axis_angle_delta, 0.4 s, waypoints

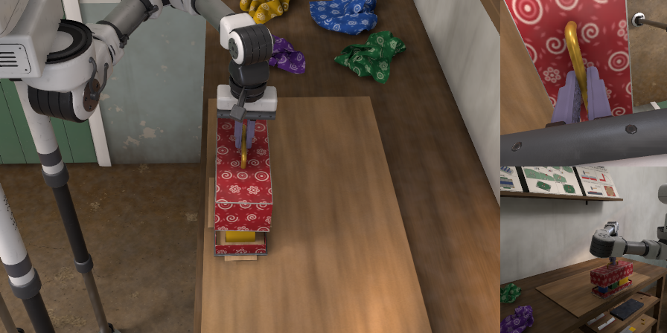R 564 15 186, -6 -1 -100, -100 0 6, 9. Base. Camera 553 -949 1037, 2 72 -69, 100 -2 0

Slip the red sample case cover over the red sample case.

position: -0.1 0.0 -2.6; gripper: 0.0
base: 0.0 0.0 0.0
